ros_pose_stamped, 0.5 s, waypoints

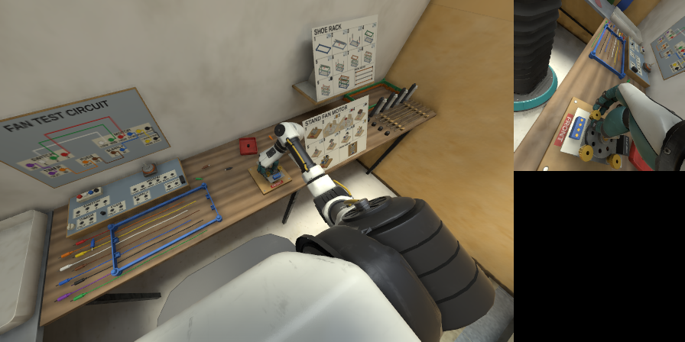R 425 -303 894, -1 -1 -100, 11 99 -1, 16, tips 14 31 125, 24 63 125, 6 61 125, -10 40 66, -21 39 60. Base. Head -29 55. Camera 55 -37 1553, 50 -28 -82, -49 -87 0
pose: {position: {x: 0.4246, y: -0.3030, z: 0.8941}, orientation: {x: -0.054, y: -0.999, z: 0.006, w: 0.003}}
gripper: {position: 0.0157}
thumb: {thumb_x: 0.0144, thumb_y: 0.0315, thumb_z: 0.1247}
index: {index_x: 0.0237, index_y: 0.0630, index_z: 0.1253}
middle: {middle_x: 0.0058, middle_y: 0.0613, middle_z: 0.1253}
ring: {ring_x: -0.0102, ring_y: 0.0397, ring_z: 0.0662}
little: {little_x: -0.0211, little_y: 0.0386, little_z: 0.0598}
base: {forward: 0.0000, left: 0.0000, turn_left: 0.000}
head: {pan: -0.507, tilt: 0.958}

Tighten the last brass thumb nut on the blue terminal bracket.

pose: {position: {x: 0.4224, y: -0.3013, z: 0.8942}, orientation: {x: -0.572, y: -0.820, z: 0.005, w: 0.003}}
gripper: {position: 0.0129}
thumb: {thumb_x: 0.0151, thumb_y: 0.0333, thumb_z: 0.1243}
index: {index_x: 0.0239, index_y: 0.0607, index_z: 0.1255}
middle: {middle_x: 0.0063, middle_y: 0.0607, middle_z: 0.1248}
ring: {ring_x: -0.0102, ring_y: 0.0399, ring_z: 0.0654}
little: {little_x: -0.0213, little_y: 0.0392, little_z: 0.0593}
base: {forward: 0.0000, left: 0.0001, turn_left: 0.001}
head: {pan: -0.511, tilt: 0.957}
